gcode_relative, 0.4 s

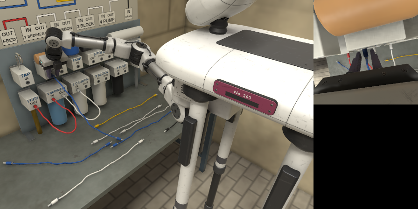R 887 202 340, 43 0 -90, -1 -100 0, 28. Base. Camera -154 637 855, 54 -63 -55, -74 -67 3

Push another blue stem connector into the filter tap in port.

G91 G1 X-45.6 Y-18.3 Z8.9 A1.4 B1.1 C18.8 S27.6
